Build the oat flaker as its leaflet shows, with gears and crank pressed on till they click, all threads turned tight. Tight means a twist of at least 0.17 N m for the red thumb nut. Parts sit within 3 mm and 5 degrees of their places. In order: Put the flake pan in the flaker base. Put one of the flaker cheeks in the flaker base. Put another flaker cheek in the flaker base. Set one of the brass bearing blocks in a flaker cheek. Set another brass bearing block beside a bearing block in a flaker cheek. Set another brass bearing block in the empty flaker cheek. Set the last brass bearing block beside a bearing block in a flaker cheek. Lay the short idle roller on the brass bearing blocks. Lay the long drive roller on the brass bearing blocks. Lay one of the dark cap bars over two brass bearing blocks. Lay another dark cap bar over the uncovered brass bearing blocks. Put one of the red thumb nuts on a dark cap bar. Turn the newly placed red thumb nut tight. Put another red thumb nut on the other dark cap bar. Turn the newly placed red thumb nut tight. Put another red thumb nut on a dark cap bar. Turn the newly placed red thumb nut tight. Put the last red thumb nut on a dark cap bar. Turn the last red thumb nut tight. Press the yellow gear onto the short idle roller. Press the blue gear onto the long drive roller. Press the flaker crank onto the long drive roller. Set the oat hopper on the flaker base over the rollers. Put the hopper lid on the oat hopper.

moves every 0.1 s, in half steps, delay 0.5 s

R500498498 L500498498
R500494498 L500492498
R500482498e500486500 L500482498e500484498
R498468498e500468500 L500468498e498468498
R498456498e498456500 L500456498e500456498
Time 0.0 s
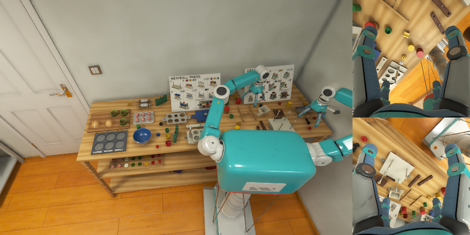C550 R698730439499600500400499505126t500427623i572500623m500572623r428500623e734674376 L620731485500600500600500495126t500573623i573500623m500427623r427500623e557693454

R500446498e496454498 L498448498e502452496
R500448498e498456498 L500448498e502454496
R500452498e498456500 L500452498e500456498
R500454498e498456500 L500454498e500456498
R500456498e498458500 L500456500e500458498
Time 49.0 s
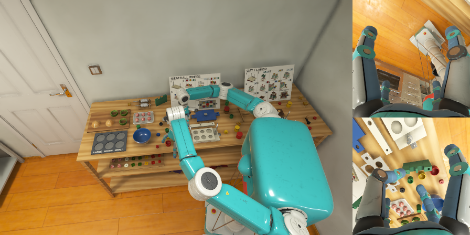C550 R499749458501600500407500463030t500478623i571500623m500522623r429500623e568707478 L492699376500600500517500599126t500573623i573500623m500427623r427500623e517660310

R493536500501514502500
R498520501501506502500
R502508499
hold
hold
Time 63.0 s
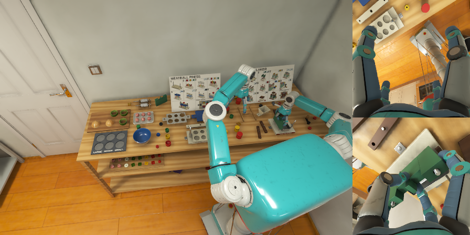C550 R681778476500600499599500511013t500487623i561500623m500513623r439500623e720716416 L579699443500600499594500535126t500573623i573500623m500427623r427500623e535660388

hold
Rt500498499i498500502m500499498r502500502
Rt500494499i497500502m500504500r503500502
Rm500504500
Rt500494498i496500502m500504499r504500502
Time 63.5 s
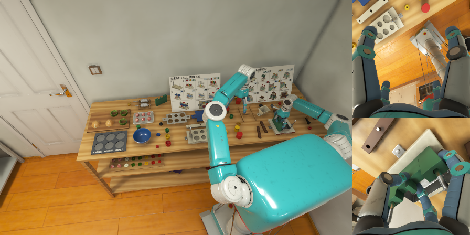C550 R681783476500600499599500511013t500487623i561500623m500513623r439500623e719718415 L579699443500600499594500535126t500573623i573500623m500427623r427500623e535660388

Rt500494500i496500502m500504499r504500502
Rt500497501m500505500
Ri498500502r502500502
hold
hold
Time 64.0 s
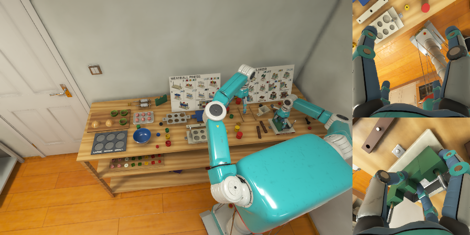C550 R681783476500600500599500511020t500483622i562500623m500516623r438500623e719718415 L579699443500600499594500535126t500573623i573500623m500427623r427500623e535660388

R500494498t500501500i513500496r486500496
R502486498i517500494r482500493
R502468498i520500492r479500491 L502496498
R500452498i507500497r494500497
R500440498i496500501r505500502
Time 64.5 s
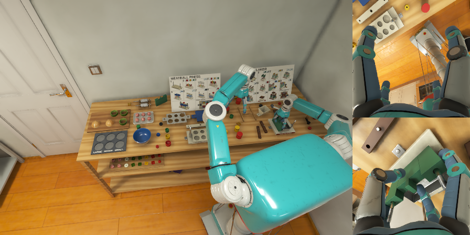C550 R681783476500600499599500511029t500478623i563500625m500521623r437500625e719718415 L579699443500600499594500535126t500573623i573500623m500427623r427500623e535660388

R500436498i491500504r510500504
R502448498i492500504r508500504
R502462500
R500478500
hold
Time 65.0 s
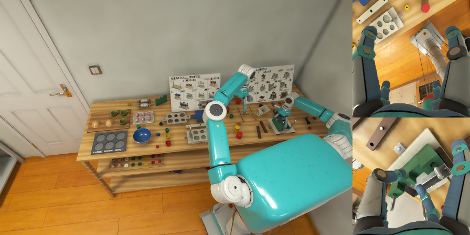C550 R681778476500600499599500511029t500479623i581500619m500521623r419500618e720716416 L579699443500600499594500535126t500573623i573500623m500427623r427500623e535660388

hold
hold
R502498498
hold
hold
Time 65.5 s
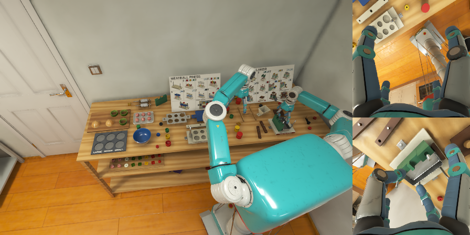C550 R681766476500600499599500511029t500479623i572500623m500521623r428500623e722711416 L579699443500600499594500535126t500573623i573500623m500427623r427500623e535660388

R502498496
hold
hold
hold
R498488496e504488500
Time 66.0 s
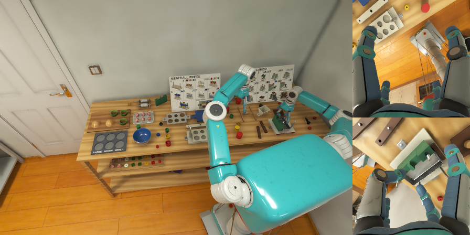C550 R681766476500600499599500511029t500479623i571500623m500521623r429500623e722711416 L579699443500600499594500535126t500573623i573500623m500427623r427500623e535660388

R493474489
R484458477502496500500
R473444462500492500500
R464434449500490500500
R459430443500490500500
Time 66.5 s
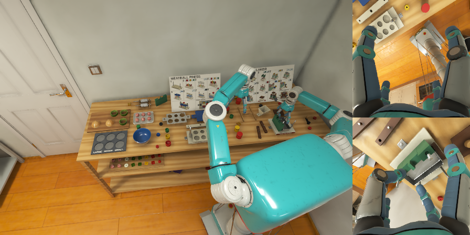C550 R682766476500600499599500511029t500479623i571500623m500521623r429500623e722711416 L579699443500600499594500535126t500573623i573500623m500427623r427500623e535660388

R457434441500490500500
R460440447500490500500
R471454460500492502500
R482470473500494502500
R493484487
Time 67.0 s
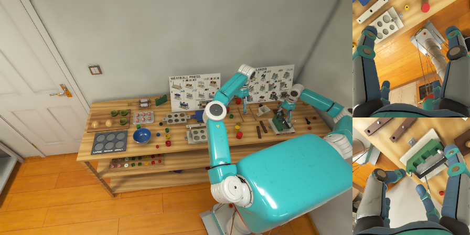C550 R676755468500600500599500516029t500479623i571500623m500521623r429500623e725705415 L579699443500600499594500535126t500573623i573500623m500427623r427500623e535660388

hold
hold
R500498498
R498498498 L498498498
B500499504
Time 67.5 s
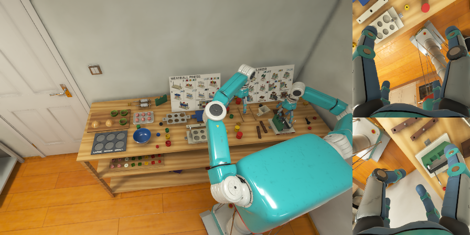C550 R667741456500600500597500524029t500479623i571500623m500521623r429500623e726700415 L579699443500600499594500535126t500573623i573500623m500427623r427500623e535660388

L500498498 B500499512
B500499522
B499500531
R498496498 L500496496 B499501539
B500502546
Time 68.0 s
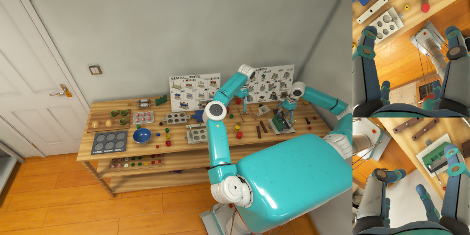C550 R666741456500600500597500525029t500479623i571500623m500521623r429500623e725700416 L579699443500600499594500535126t500573623i573500623m500427623r427500623e535660388

L498498500 B500504553
R498500502 B500505561
B500507567
L498498498 B500509570
R498498500 B500511573
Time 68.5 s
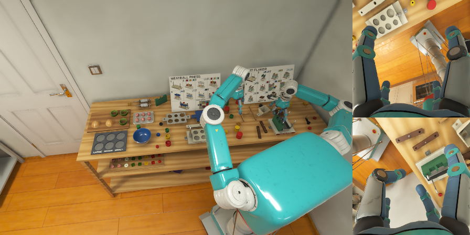C550 R656741460500600500594500533029t500479623i571500623m500521623r429500623e718700426 L570699440500600500590500543126t500573623i573500623m500427623r427500623e530660382

B500513577
B500516579
B501518580
L498498499 B501521579
B501523575
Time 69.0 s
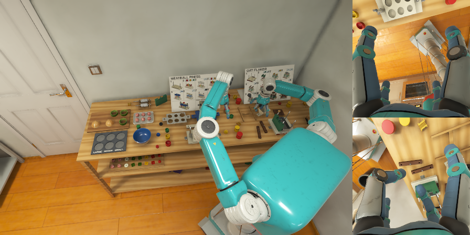C550 R626741469500600500584500554029t500479623i571500623m500521623r429500623e695700450 L547699429500600500578500563126t500573623i573500623m500427623r427500623e522660364

B501526570
B500529565
B500531560
B500534559
B500536553
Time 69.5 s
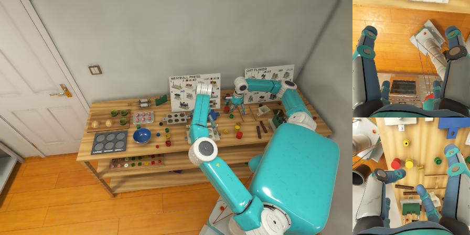C550 R584741470500600500564500577029t500479623i571500623m500521623r429500623e656701473 L521699408500600500555500583126t500573623i573500623m500427623r427500623e517660338

R499498499 B499538543
B498540535
R506496501 B498542529
B498544525
B497545515
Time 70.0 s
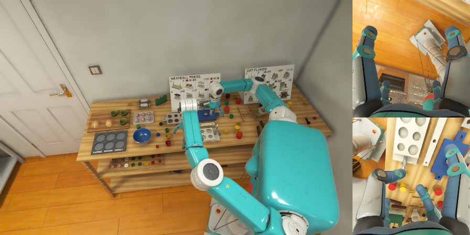C550 R547741461500600500540500591029t500479623i571500623m500521623r429500623e615701483 L504699384500600500530500595126t500573623i573500623m500427623r427500623e519660316

R500500500 L498500501 B497546505
R508498504500500500500 L508496504 B497546504
B501547501
B507547499
B514547490
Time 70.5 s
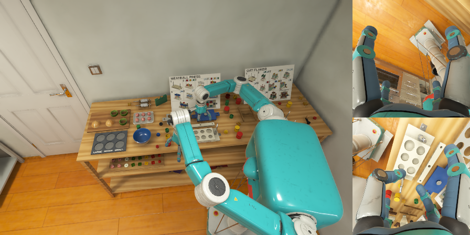C550 R527741452500600500526500597029t500479623i571500623m500521623r429500623e591700485 L496699369500600500515500599126t500573623i573500623m500427623r427500623e522660304

B520546487
B526546486
B532546487
R503496498 B538545488
B543545490
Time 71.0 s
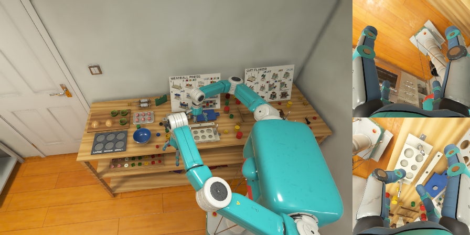C550 R520740448500600500521500598029t500479623i571500623m500521623r429500623e581700484 L493699365500600500511500599126t500573623i573500623m500427623r427500623e520660301

L497500502 B548545491
B553544492
B557544493
B561544494
B564543495
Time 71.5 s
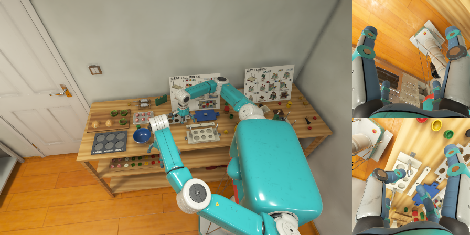C550 R498741448500600500518500598029t500479623i571500623m500521623r429500623e559700485 L473699363500600500507500600126t500573623i573500623m500427623r427500623e504660300

B566543496
B568543496
B569542496
B569542496
B569541495
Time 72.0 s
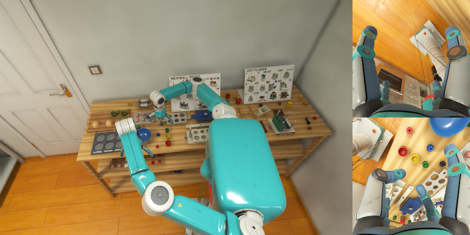C550 R461741446500600500513500599029t500479623i571500623m500521623r429500623e519700486 L440699360500600500502500600126t500573623i573500623m500427623r427500623e474660298

B568541495
B567541495
B565540494
B562540493
B559540493
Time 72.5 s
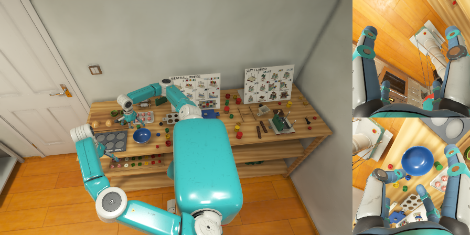C550 R414741440500600500506500600029t500479623i571500623m500521623r429500623e470700484 L399699353500600500496500600126t500573623i573500623m500427623r427500623e437660294

B556539492
B553539491
B549539489
B544539488
B538539487
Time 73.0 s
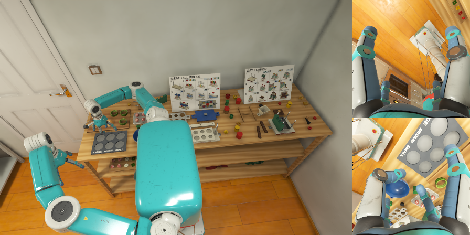C550 R370741431500600500500500600029t500479623i571500623m500521623r429500623e424700479 L361699344501600500490500599126t500573623i573500623m500427623r427500623e403660287

B533539486
B527538484
B521538483
B515539481
B509539479
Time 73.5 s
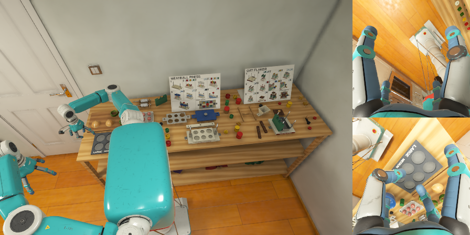C550 R338741423500600500496500600029t500479623i571500623m500521623r429500623e389700473 L332699335501600500485500599126t500573623i573500623m500427623r427500623e377660281

hold
L507496504
hold
hold
L496500495
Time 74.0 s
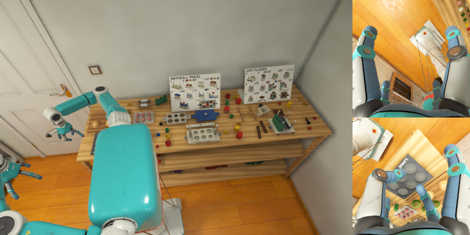C550 R323741419500600500493500600029t500479623i571500623m500521623r429500623e373700470 L319699331501600500483500598126t500573623i573500623m500427623r427500623e365660277

hold
hold
hold
hold
B500500500
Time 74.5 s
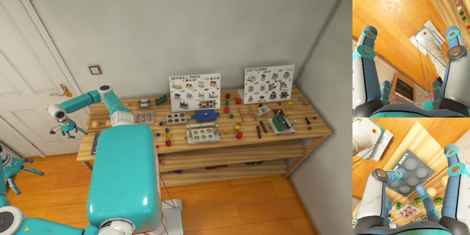C550 R327741423500600500498500600029t500479623i571500623m500521623r429500623e379700472 L320699335500600500487500599126t500573623i573500623m500427623r427500623e363660280

B500500495
B501500483
R505496503 B501500464
L504496505 B501499449
R503498503 B501497441
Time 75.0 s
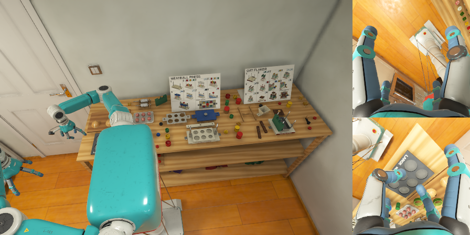C550 R326741423500600500497500600029t500479623i571500623m500521623r429500623e378700472 L319699334500600500486500599126t500573623i573500623m500427623r427500623e363660279

R501498502 B501496435
B501494433
B501492436
B501489445
B500487457
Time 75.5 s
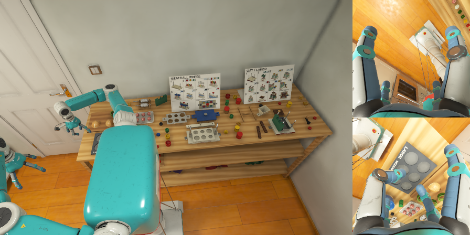C550 R335741431500600500506500600029t500479623i571500623m500521623r429500623e390700476 L320699344500600500495500600126t500573623i573500623m500427623r427500623e358660285

B500485473
B501484486
R502496496 L505496496 B508483500
L503498497 B521483517
L497500503 B535484546
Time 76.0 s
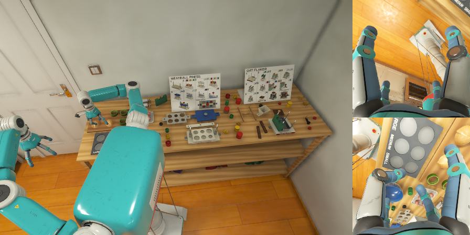C550 R359741451500600500530500596029t500479623i571500623m500521623r429500623e424700480 L324699369500600499519500598126t500573623i573500623m500427623r427500623e347660303

R483502501 L482504500 B547486570
B556487582
R496498498 B560490589
B561493588
L502498499 B559496583
